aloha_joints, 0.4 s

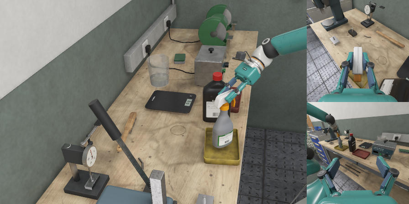R joints 10 11 124 72 74 45, 417 -70 262, 15 99 -7, 99 -15 0, 96. L joints 24 -17 130 94 -65 111, 247 559 239, -3 84 -54, 100 4 1, 24. Torso joints 541. Camera -501 1176 832, 77 -35 -53, -45 -89 -8
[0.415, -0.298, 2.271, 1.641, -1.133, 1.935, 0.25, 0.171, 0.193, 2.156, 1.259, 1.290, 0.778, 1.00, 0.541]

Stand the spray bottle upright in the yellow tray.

[0.441, -0.269, 2.319, 1.595, -1.107, 2.017, 0.19, 0.172, 0.193, 2.156, 1.259, 1.292, 0.777, 1.00, 0.541]
